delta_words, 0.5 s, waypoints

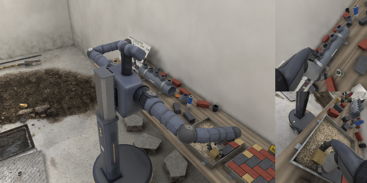R 504 1043 872, 12 98 -18, -53 21 82, 56, tips 15 10 125, 24 81 126, 7 82 126, -10 41 59, -22 40 54. L 33 866 1717, 0 100 0, -98 0 -20, 54, tips 15 -13 125, 24 -81 126, 6 -81 125, -10 -40 66, -22 -39 59. Base. Camera 1875, 1 56 83, 100 -2 0

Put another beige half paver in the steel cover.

R right 15 up 4 near 20 tipnear 3 tipright 2 close 2t500502500i499500500m500501500r500499507l501500504 L right 1 close 1t500500500i500500500m500500500r500500500l500500499 B500500500
